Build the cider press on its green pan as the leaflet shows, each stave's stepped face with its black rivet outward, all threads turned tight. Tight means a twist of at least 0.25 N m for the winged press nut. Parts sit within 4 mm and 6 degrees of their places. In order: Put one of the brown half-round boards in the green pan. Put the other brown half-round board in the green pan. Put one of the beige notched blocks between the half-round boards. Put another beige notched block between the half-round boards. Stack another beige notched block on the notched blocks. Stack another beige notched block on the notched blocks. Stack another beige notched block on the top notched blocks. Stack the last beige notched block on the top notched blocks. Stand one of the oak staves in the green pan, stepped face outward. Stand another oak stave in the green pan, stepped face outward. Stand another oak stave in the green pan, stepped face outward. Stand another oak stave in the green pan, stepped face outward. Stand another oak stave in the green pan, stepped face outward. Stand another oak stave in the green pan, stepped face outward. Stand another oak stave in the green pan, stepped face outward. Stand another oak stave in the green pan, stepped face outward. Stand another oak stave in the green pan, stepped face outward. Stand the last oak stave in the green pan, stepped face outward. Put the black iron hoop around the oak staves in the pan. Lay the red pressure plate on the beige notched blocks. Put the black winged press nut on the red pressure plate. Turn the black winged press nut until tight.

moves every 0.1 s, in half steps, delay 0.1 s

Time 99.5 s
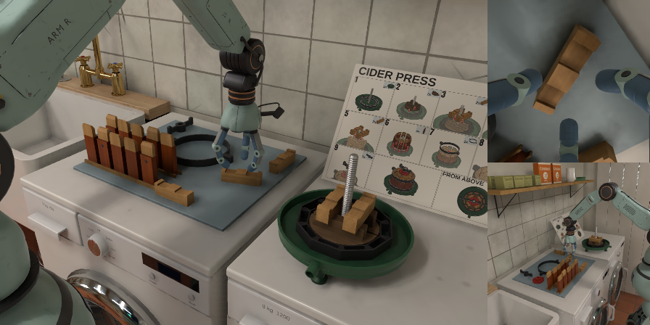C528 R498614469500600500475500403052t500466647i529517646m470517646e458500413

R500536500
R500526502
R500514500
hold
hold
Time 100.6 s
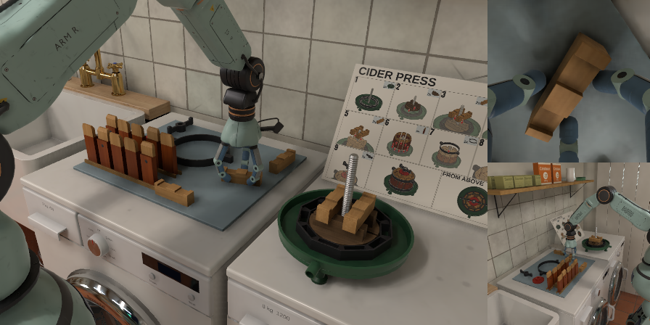C528 R498623469500600501475501403046t500470649i527516647m473516647e460505415

Rt500506500i496497500m505497500
Rt500507499i497498500
Rt500508499
Rt500508498i497498499m503498499
Rt500509498i496497499m504497499
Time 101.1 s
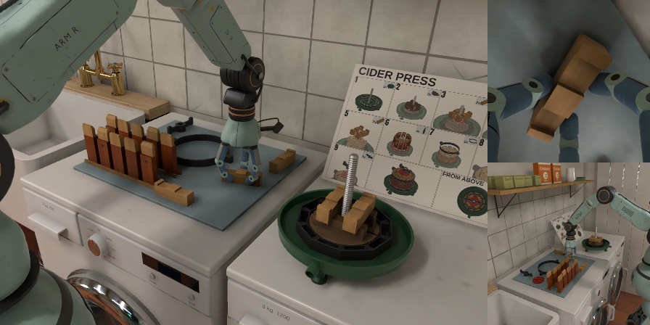C528 R498623469500600501475501403035t500477649i523514647m477514647e460504415

Rt500510497i495495498m505495498
Rt500511496i495493498m505493498
R500498500t500513494i495492497m504491497
R500482500i496491497
R505466497
R517454485498504500500
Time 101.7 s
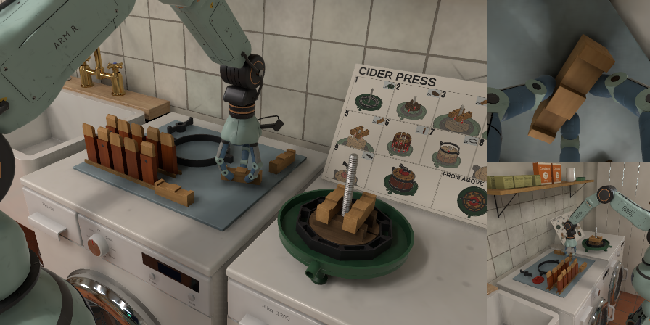C528 R498622469500600501475501403033t500479648i521514647m478514647e459504415

R535452470498506502500
R558452455495508503500
R575454442495512503500
R585452432493514503500
R588450428493514503500
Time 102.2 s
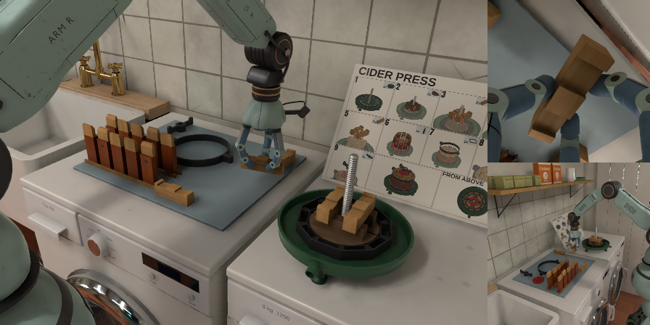C528 R512608457498600498468498405033t500479648i522514647m478514647e463498407

R590450429493514503500
R590450429493514503500
R590450429494516501500
R588452428494514501500
R587454426492514500500
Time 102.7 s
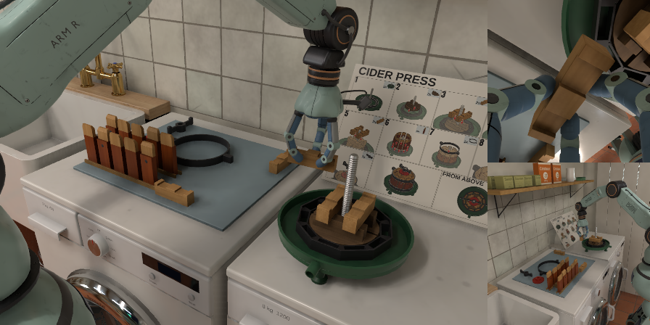C528 R537593437495600493455492411033t500479648i522514647m478514647e473498397

R578464430494514501500
R553490431494510501500
R528516432496506501500
R502530449
R490530467498502500500
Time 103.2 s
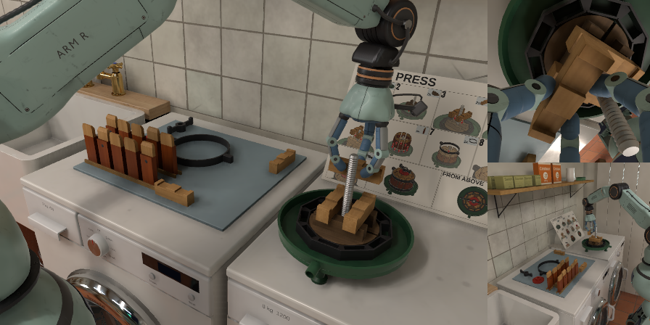C528 R551589419493599489447487416033t500479648i522514647m478514647e482502389

R491518486
hold
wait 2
R500500500
R500504500
R500508500
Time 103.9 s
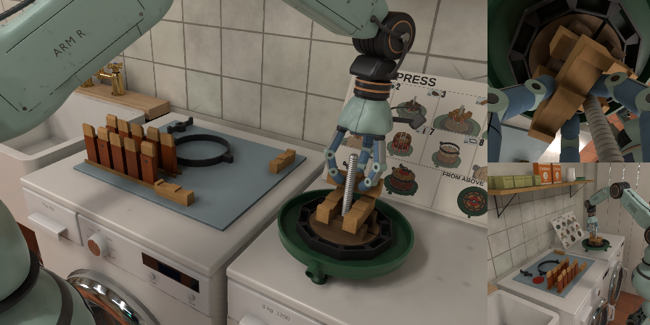C528 R550594414493599488446486417033t500479648i522514647m478514647e482501387

R502508500
R502506500500502500500
R500508500
R500510500
R500508502
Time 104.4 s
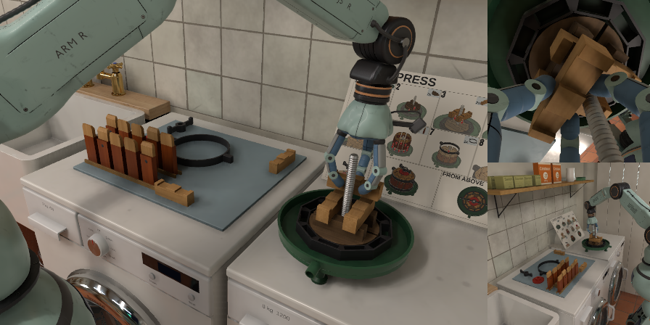C528 R550596414493599488446486417033t500479648i522514647m478514647e482502387

R500506502502500498500
R498506498507500495500
R499506496511500494500
R497504495512500492500
R497502495509500494500
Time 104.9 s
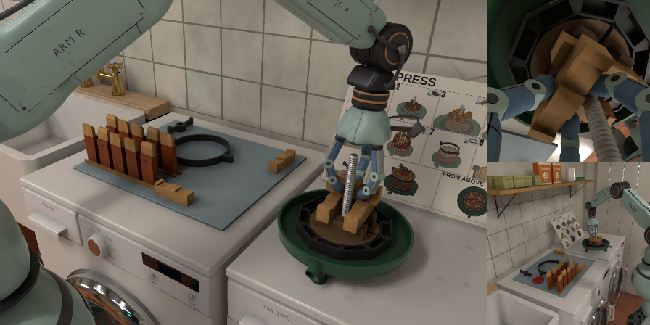C528 R550598414496600493445492417033t500479648i522514647m478514647e481500386

R498502498
hold
hold
hold
Rt500506498i498496499m502496499
Rt500501500i499500500m501500500
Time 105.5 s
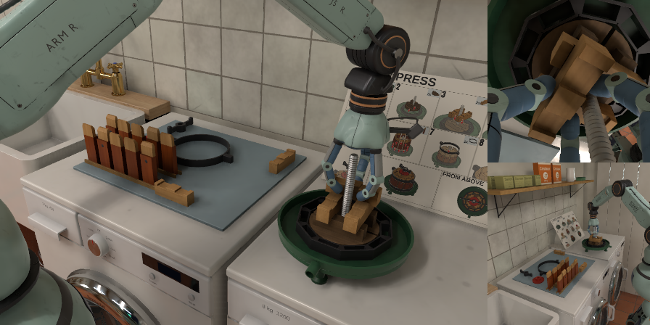C528 R550598414498600497445497416033t500479648i522514647m478514647e480498385

R500500500t500498500i502501500m498501500
Rt500496500i504502500m496502500
Rt500486499i510504500m490504500
R500496500t500484498i513505499m487505499
R500480500t500490498i507502499m493502499
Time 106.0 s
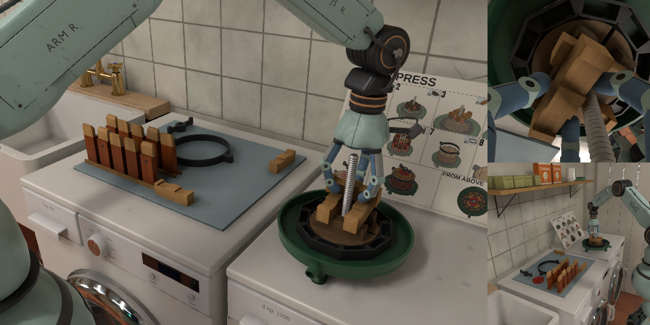C528 R550598414498600497445497416047t500470648i527517647m473517647e480497385

R500464500t500498499i500499500m500499500
R500444500i497498500
R500428500500498500500t500502500
R491412504500488500500m501499500
R478404510500476500500
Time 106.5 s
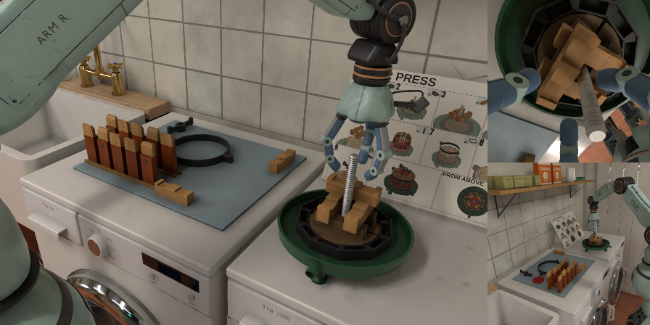C528 R549584414499600497447497415054t500465647i530518647m470518647e477493383

R453424519502454502500
R435456527502434502500
R428490530502428502500
R424512531502424502500
R426526530504424503500
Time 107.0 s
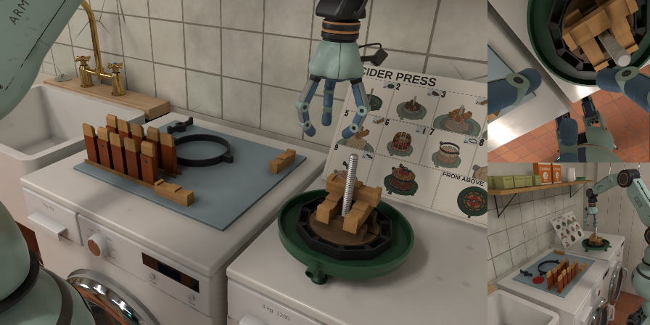C528 R534571420499600497497497400053t500465647i530517647m470517647e465482382

R426530530504424503500
R426532530502426502500
R426532530502426502500
R426534532502424502500
R428532530502426500500
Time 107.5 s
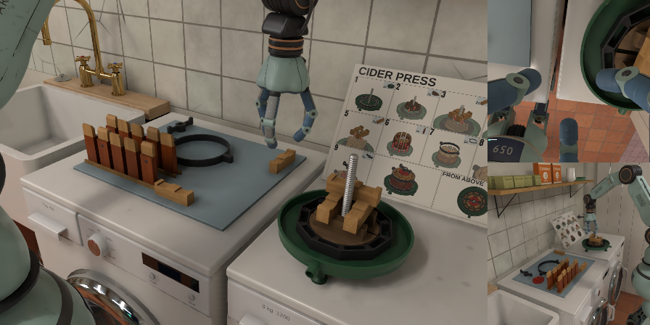C528 R514580429499600498564499423053t500465647i530517647m470517647e454477384

R426532530504426501500
R426532530504426503500
R426532530502426502500
R428532530502426500500
R426534530502426500500
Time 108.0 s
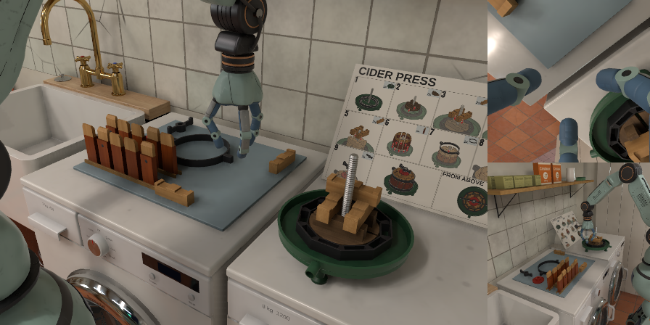C528 R494589438500600499599500484053t500465647i530517647m470517647e447475387

R426534530502426500500
R424534531502424500500
R426532532502426500500
R429532528502428502500
R433532527500432502500
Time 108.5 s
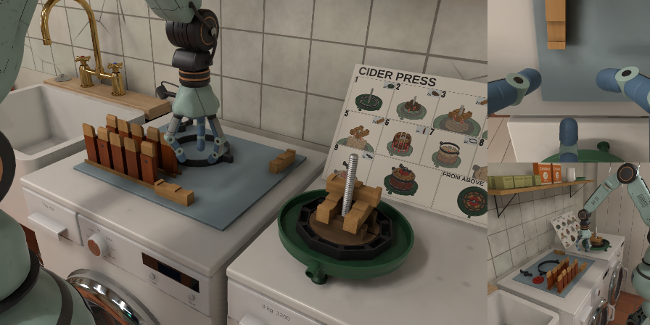C528 R473598447501600501585499553053t500465647i530517647m470517647e441476393

R444536523500442500500
R455542519502454500500
R473544511502472500500
R487542503500488500500
R496526501500496500500
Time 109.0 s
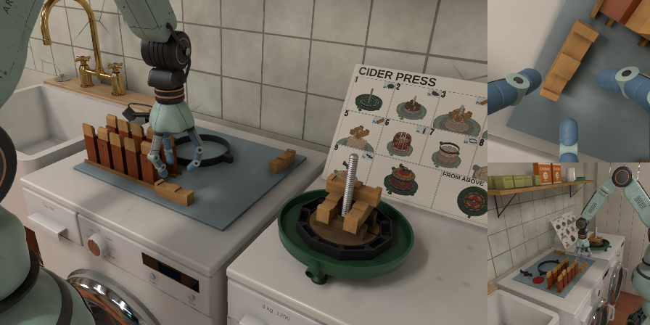C528 R461609452501600501555499583053t500465647i530517646m470517647e438480401

hold
hold
hold
R500516502
R500534502
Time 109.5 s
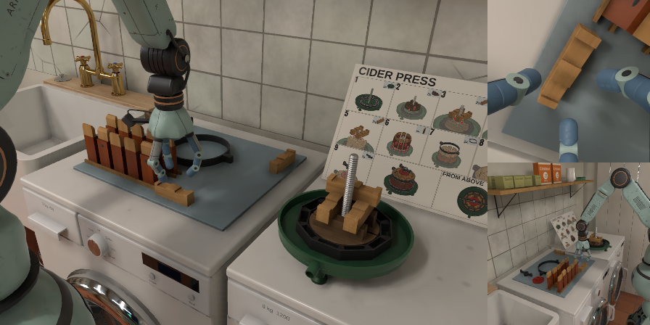C528 R461611452501600501555499584053t500465647i530517647m470517647e439481403

R500544502
R500542502
R500534500
R500526500
R500514500
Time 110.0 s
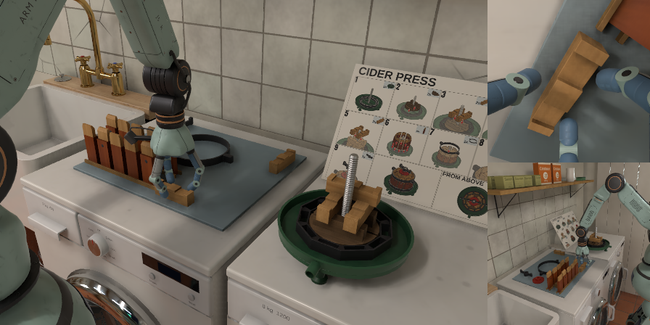C528 R461622452501600501555499584053t500465647i530517647m470517647e442487409

hold
hold
Rt500505501i497498501m504498501
Rt500504502
Ri496498500m504498500
Rt500504501i495497499m505497499
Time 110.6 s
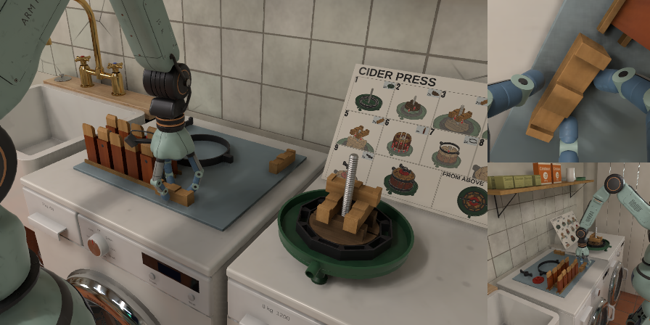C528 R461623452501600501555499584048t500469648i528516647m472516647e442488410

Rt500505501i495497500m505497499
Rt500506501i496497500
Rt500506500i497498500
Rt500508499
Rt500510497m501499500
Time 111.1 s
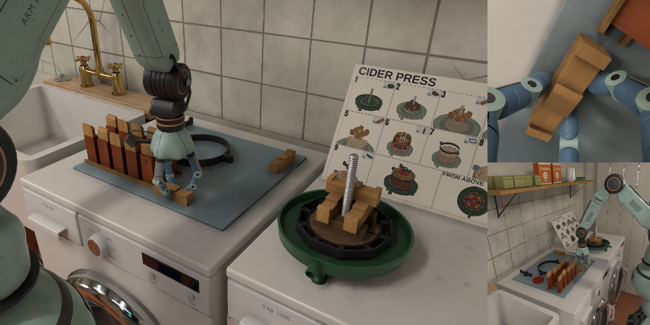C528 R461623452501600501555499584035t500475649i523513647m478513647e442488410

Rt500511496i497498499m502498500
Rt500512495i497496498m502496499
Rt500512495i496494498m503494499
R500498500t500512495i496491498m503492498
R500484498m504491498
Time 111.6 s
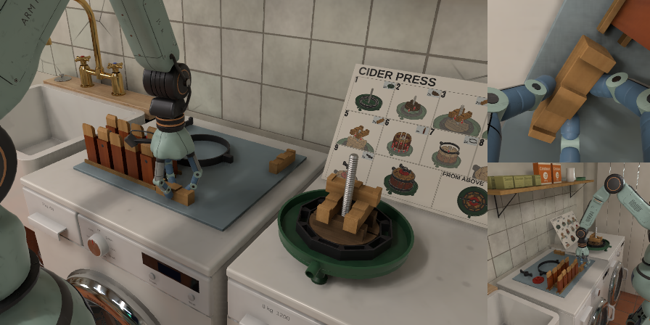C528 R461623452501600501555499584033t500479648i522515647m478515647e442488410

R503468496
R517458489
R533456476502500500500
R557458461
R574464446502500498500
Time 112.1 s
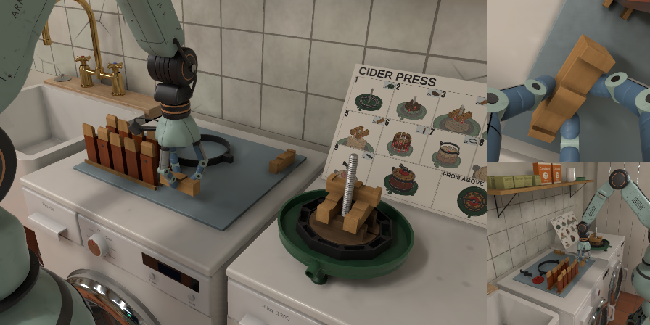C528 R465615450501600502555498584033t500479648i522515647m478514647e442483403

R586464440503500496500
R591462437503500496500
R593462435503500496500
R591464435503500496500
R593462433503500496500
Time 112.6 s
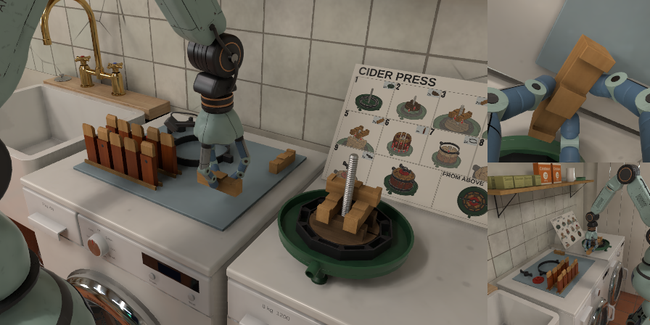C528 R490604431503600505554494584033t500479648i522514647m478514647e448477389

R593462435503500496500
R593462435503500496500
R593464435503500496500
R593464435503502496500
R593464435503502496500
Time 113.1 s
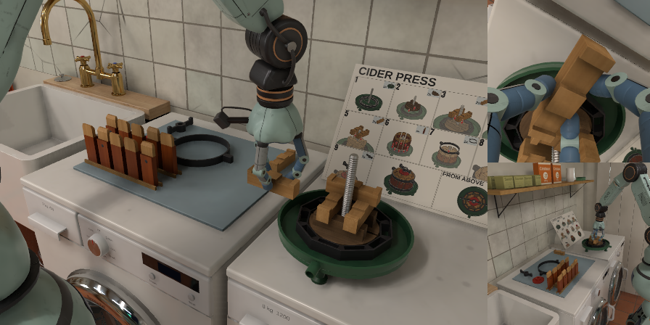C528 R516593413505599509554490583033t500479648i522514647m478514647e454475378

R590468439503500496500
R588476449503500496500
R579500473503500496500
R563524501
R540534516500500498500
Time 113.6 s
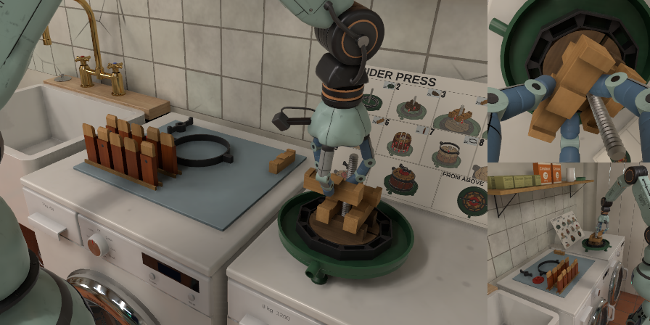C528 R537588400507599512554486583033t500479648i522514647m478514647e464478372

R522530521
R509518514
hold
hold
hold
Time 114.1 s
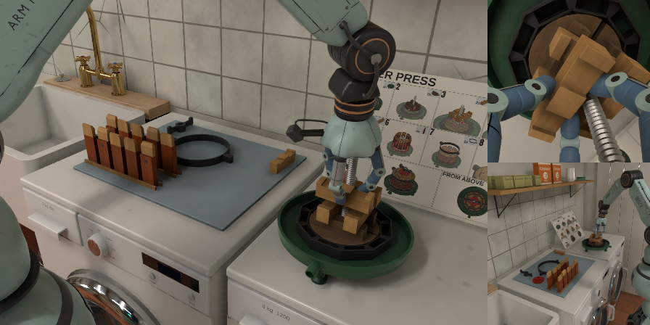C528 R543594404508599512554486583033t500479648i522514647m478514647e471484375

hold
R500502500502500498500
R500506500503498496500
R498506500503498495500
R498506500505498495500
R498508500
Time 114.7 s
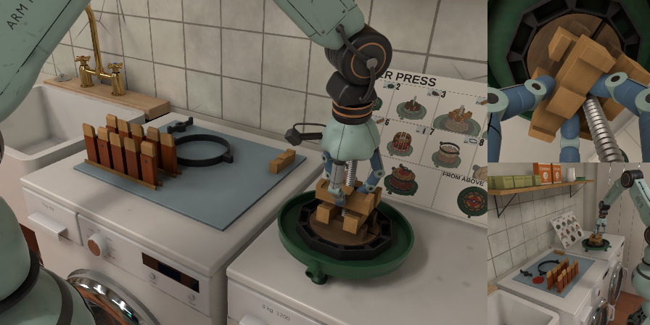C528 R543595404510598514553483583033t500479648i522514647m478514647e470483374

R500510500
R500510500
R498508498
R500506500495500503500
R502504502491500506500
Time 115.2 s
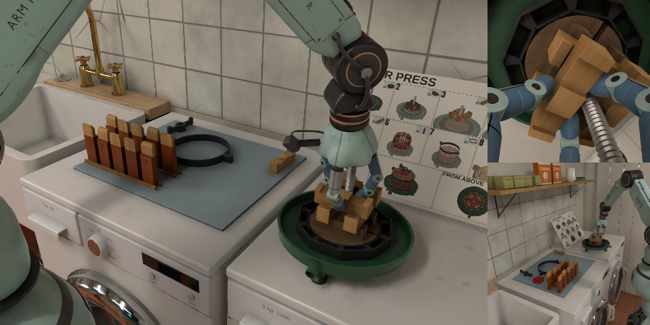C528 R543597404511598515552481583033t500479648i522514647m478514647e471484374

R503506505488500508500
R503506505488500508500
hold
R500502500498500502500
hold
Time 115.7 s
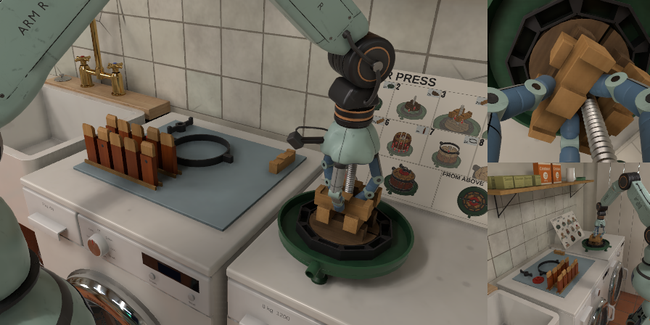C528 R544598404505600507553491584033t500479648i522515647m478514647e473487377

hold
Rt500509497i497494499m503494499
Rt500503499i499498500m501498500
Rt500499500i501500500m499500500
Rt500497500i503501500m497501500
R500500500t500495500i505502500m495502500
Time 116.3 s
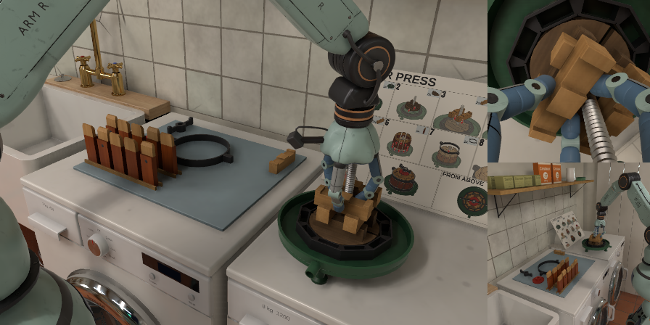C528 R543598404505600506553492584034t500478648i522516648m478515648e473487377

R500496500t500484498i513505499m488505499
R500482500t500487498i511504499
R500466500t500492499i505501499m496501499
R502448500t500499500i499498500m501499500
R502432502t500502500i497498500m503498500
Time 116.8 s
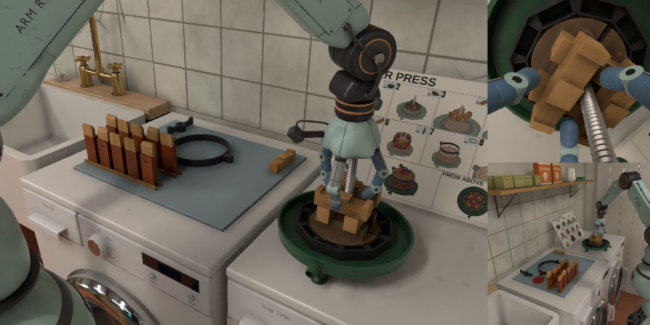C528 R543594404505600507553492584059t500464647i533520647m467519647e472486376

R498416508500496500500
R494408521498490500500
R489426555498474500500
R482454586496456499500
R476496605496448499500
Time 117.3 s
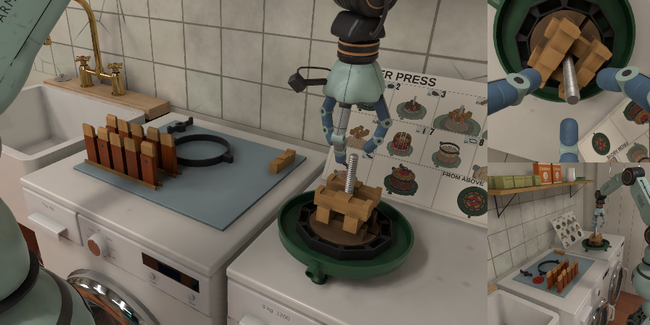C528 R542573410505600506545492589054t500466647i530518647m470518647e465480376

R475528609496446499500
R476546607496446499500
R474548605498448500500
R474548605498448500500
R476548605498448500500
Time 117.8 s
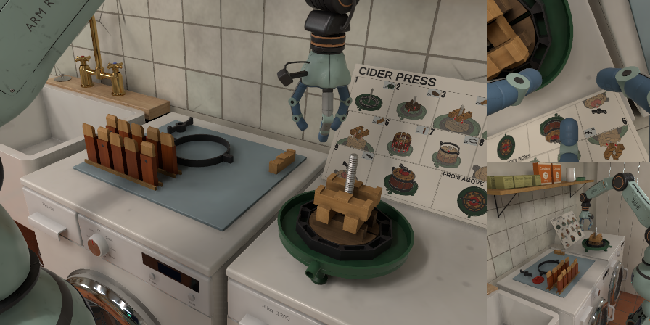C528 R536579439503600504496496600054t500466647i530518647m470518647e467488391

R476550605498448500500
R475548603498448500500
R474550607500446500500
R476550605500448502500
R477546600500452502500
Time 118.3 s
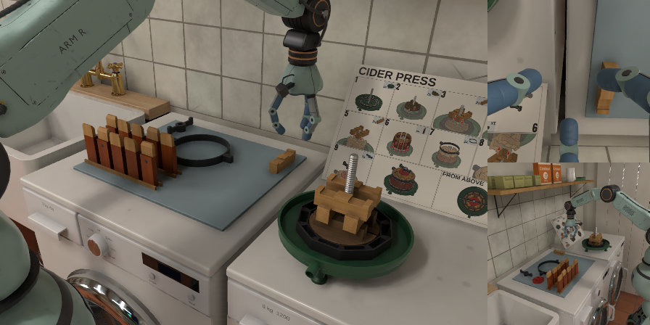C528 R529593469502600502447499585054t500466647i530518647m470518647e469506408

R479546594500454500500
R482548576500462500500
R488550557500472500500
R494546531500484500500
R499538514502494498500
